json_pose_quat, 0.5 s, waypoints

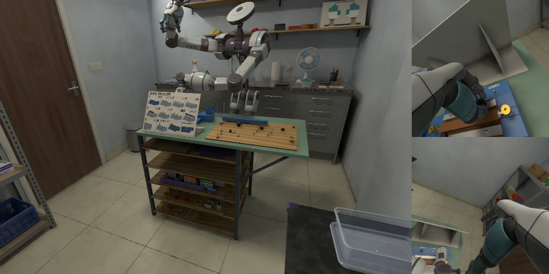R 650 -221 1494, 0 0 -100, 100 0 0, 119, tips 21 -14 152, 30 130 154, 6 130 155. L 699 -175 915, 0 2 -100, -84 -55 -1, 15, tips 22 -41 153, 33 -76 155, 8 -77 154. Base. Camera 1834 1043 1395, -70 -58 -41, -63 78 -4
{"right": {"position": [0.650, -0.221, 1.494], "rotation": [0.001, -0.707, -0.708, -0.001], "gripper": 0.119, "thumb": [0.021, -0.014, 0.152], "index": [0.030, 0.130, 0.154], "middle": [0.006, 0.130, 0.155]}, "left": {"position": [0.699, -0.175, 0.915], "rotation": [0.006, -0.880, 0.475, 0.005], "gripper": 0.015, "thumb": [0.022, -0.041, 0.153], "index": [0.033, -0.076, 0.155], "middle": [0.008, -0.077, 0.154]}, "base": [0.000, 0.000, 0.000]}

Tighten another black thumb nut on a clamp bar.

{"left": {"position": [0.700, -0.172, 0.917], "rotation": [0.004, -0.589, 0.808, 0.003], "gripper": 0.001, "thumb": [0.023, -0.054, 0.149], "index": [0.032, -0.069, 0.153], "middle": [0.008, -0.071, 0.152]}}
